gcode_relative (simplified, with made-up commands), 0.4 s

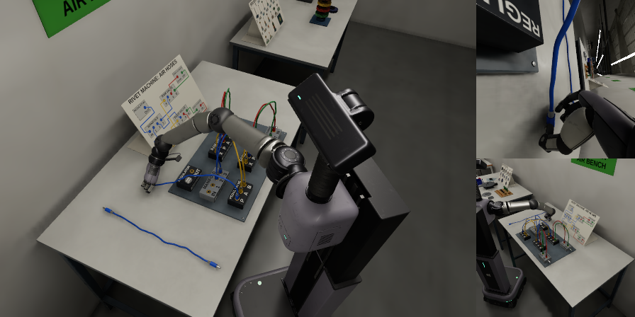R 504 -452 10, 40 -15 -90, 34 94 0, 15, tips 14 20 90, 14 59 91, 6 36 62, -8 34 55. Base. Camera 417 399 1118, -21 -62 -76, -96 28 4

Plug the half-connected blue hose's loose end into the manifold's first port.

G91 G1 X0.7 Y-0.5 Z-1.3 A0.0 B0.0 C0.0 S9.9
M100 (thumb) -0.4 5.1 0.0
M100 (index) 0.2 -4.9 0.0
